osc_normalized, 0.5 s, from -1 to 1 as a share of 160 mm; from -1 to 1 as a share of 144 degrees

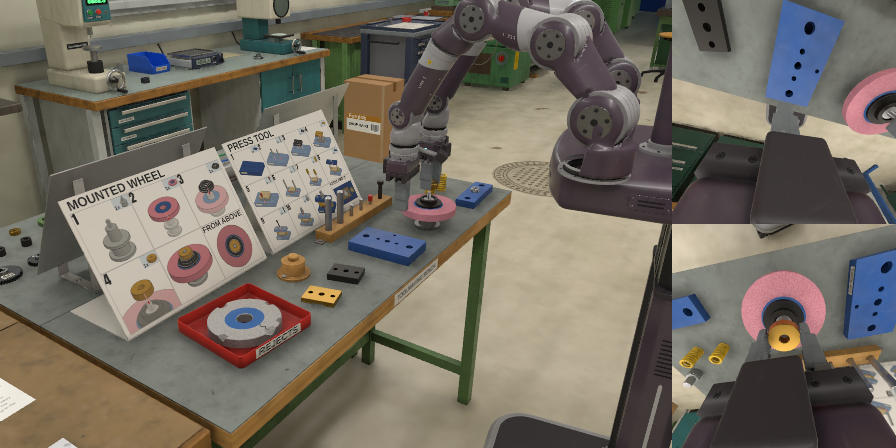R 465 -113 129, 1 0 -100, 16 99 0, 43. L 474 94 140, 0 0 -100, -5 -100 0, 0. Base. Camera 41 1392 711, 39 -82 -42, -91 -42 0

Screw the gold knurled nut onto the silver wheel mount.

[0.005, -0.005, -0.121, 0.001, 0.003, 0.000, 0.30, 0.000, 0.000, 0.000, 0.000, 0.000, 0.000, 0.99, 0.000, 0.000, 0.000]
